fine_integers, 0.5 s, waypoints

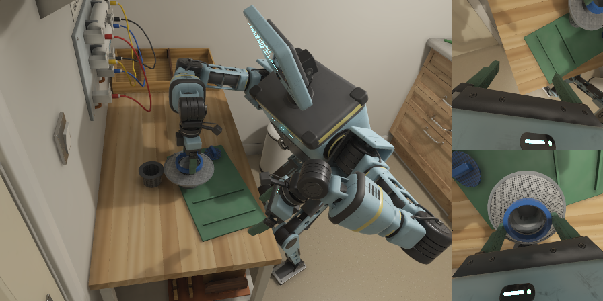R 532 -51 916, 2 0 -100, 25 97 0, 90. L 488 279 981, 32 -38 -87, -76 -65 0, 110. Base. Camera 905 688 1701, -43 -61 -66, -86 51 9
53206,-5118,91598,3866,31018,33,9041,48778,27905,98116,25839,-11838,6868,10980,0,0,0

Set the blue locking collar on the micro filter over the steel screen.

53171,-5122,89517,8428,30096,61,7900,48760,27913,98090,25840,-11838,6869,10980,19,-47,-1
